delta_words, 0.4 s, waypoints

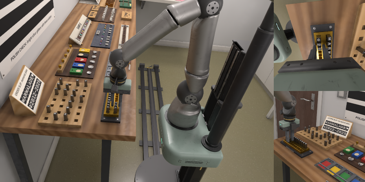R -20 638 737, 0 100 0, -100 0 -1, 19. Base. Camera 687, 7 60 79, 99 -11 0

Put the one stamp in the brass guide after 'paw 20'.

R left 5 up 29 away 3 cw 3 B500500500
